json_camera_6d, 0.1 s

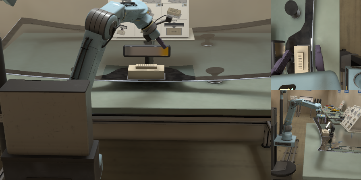R 123 -194 1930, 62 72 33, 10 35 -93, 72. Base. Camera 1632, -1 -93 -38
{"arm": {"position": [0.123, -0.194, 1.930], "rotation": [0.782, -0.607, -0.142, 0.099, 0.346, -0.933], "gripper": 0.072}, "base": [0.000, 0.000, 0.000]}

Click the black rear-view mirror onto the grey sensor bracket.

{"arm": {"position": [0.132, -0.189, 1.909], "rotation": [0.790, -0.597, -0.142, 0.111, 0.366, -0.924], "gripper": 0.072}, "base": [0.000, 0.000, 0.000]}
